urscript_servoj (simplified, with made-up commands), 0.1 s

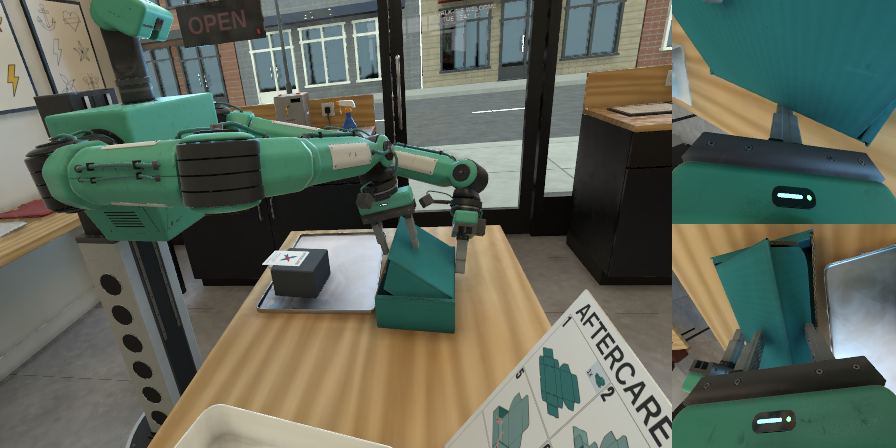R joints 95 19 -102 92 80 -76 -14, 636 -23 139, 24 -1 -97, -97 1 -24, 56. L joints 75 10 -78 43 104 -74 27, 762 11 69, -9 -52 -85, -4 85 -52, 0. Torso joints 624. Base. Camera 738 -801 525, -27 88 -38, 96 25 -11
right: servoj([1.6518, 0.3337, -1.7790, 1.6141, 1.3998, -1.3281, -0.2393])
right: rq_move(124)
left: servoj([1.3092, 0.1727, -1.3657, 0.7493, 1.8124, -1.2964, 0.4764])
left: rq_move(255)
set_torso([0.624])
set_base([0.000, 0.000, 0.0000])

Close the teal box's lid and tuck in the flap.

right: servoj([1.6493, 0.3440, -1.8109, 1.6792, 1.2759, -1.2913, -0.1494])
right: rq_move(133)
left: servoj([1.3095, 0.1717, -1.3660, 0.7475, 1.8129, -1.2984, 0.4758])
set_base([0.000, 0.000, 0.0001])
